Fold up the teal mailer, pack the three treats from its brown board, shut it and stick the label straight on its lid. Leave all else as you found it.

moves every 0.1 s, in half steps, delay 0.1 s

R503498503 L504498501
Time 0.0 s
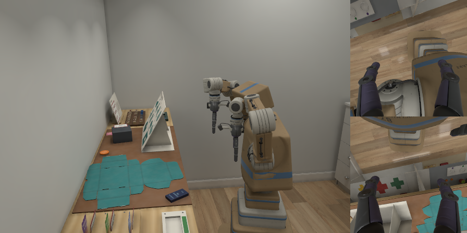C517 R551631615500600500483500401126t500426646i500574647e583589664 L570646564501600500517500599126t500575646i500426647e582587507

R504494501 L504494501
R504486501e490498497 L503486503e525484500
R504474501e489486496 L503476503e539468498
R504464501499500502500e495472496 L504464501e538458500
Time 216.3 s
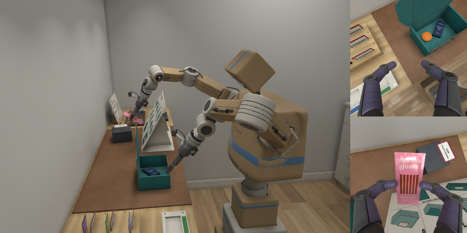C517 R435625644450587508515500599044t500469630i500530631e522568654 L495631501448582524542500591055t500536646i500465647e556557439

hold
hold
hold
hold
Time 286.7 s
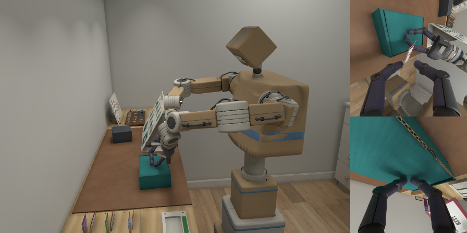C517 R472651549462583459573501432005t500489646i500511647e510579629 L489629525493569572494428569023t500520646i500480647e541562445

Rt500496502i500502500
R504498500t500481501i500514500
R504486502t500474501i500517500
R503462508t500475499
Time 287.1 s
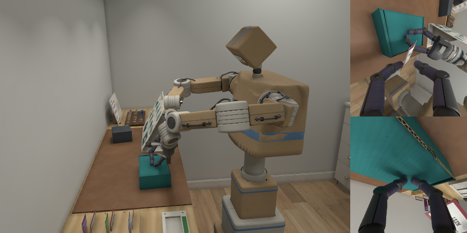C517 R472650548462583459574501432022t500480647i500518647e510578629 L489629525493569572494428569022t500520646i500481646e541562445

R507436515t500493499 Li500499501
R511434535t500504499
R516446560t500507500e501464554
R519454576e507466571
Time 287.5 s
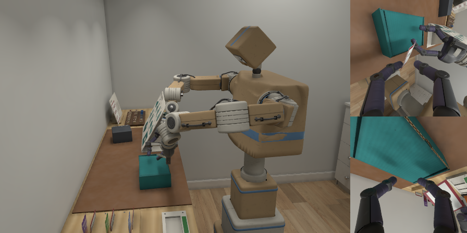C517 R473639554462583459574500432043t500468646i500528647e510570637 L489629525493569572494428569023t500520646i500480647e541562444

R520460582 Li500501500
R520464582
R520460578
R516472558
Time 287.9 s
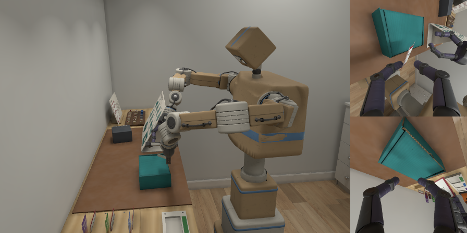C517 R477631569462583459573500432041t500471646i500528647e512566650 L489629525493569572494428569023t500520646i500480647e542562444

R508488525
hold
hold
hold
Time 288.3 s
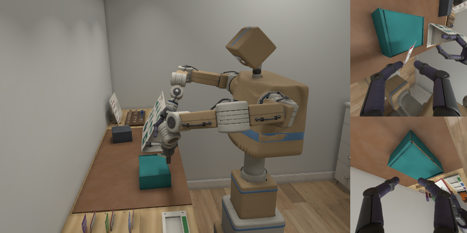C517 R479628576462583459574500432041t500471646i500528647e515564657 L489629525493569572494428569023t500520646i500480647e542562444

hold
Li500501500
hold
hold
